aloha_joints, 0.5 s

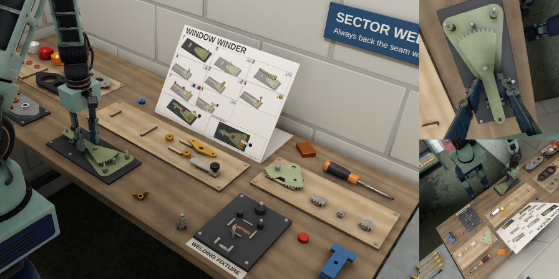R joints -12 36 21 119 -27 29 -39, 398 207 43, 1 0 -100, -100 -2 -1, 35. Torso joints 428. Base. Camera -213 -705 798, 65 50 -58, 63 -77 4
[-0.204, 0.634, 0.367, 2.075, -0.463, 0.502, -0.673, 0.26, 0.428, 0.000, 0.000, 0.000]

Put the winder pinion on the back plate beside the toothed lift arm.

[-0.144, 0.559, 0.416, 2.095, -0.421, 0.559, -0.724, 0.24, 0.428, 0.000, 0.000, 0.000]
